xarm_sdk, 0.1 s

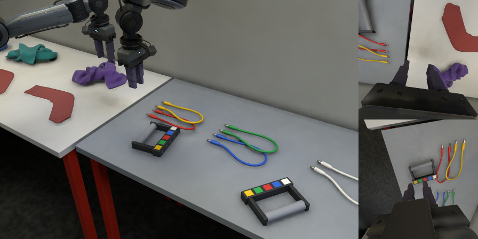R 339 -268 1041, 0 0 -100, 100 5 0, 25. L 464 -4 1029, 0 0 -100, 0 100 0, 46. Base. Camera -428 -1009 1589, 67 50 -55, 58 -82 -4
right.set_servo_cartesian([339.5, -268.2, 1040.8, -179.8, 0.0, 93.0])
right.set_gripper_position(226)
left.set_servo_cartesian([463.8, -3.8, 1028.7, 180.0, 0.1, 180.0])
left.set_gripper_position(417)
base.move(0.0, 0.0, 0.0)

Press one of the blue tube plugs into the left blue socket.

right.set_servo_cartesian([348.1, -264.4, 1040.8, -179.8, 0.0, 102.5])
left.set_servo_cartesian([463.3, -3.4, 1028.4, 180.0, 0.0, 180.0])
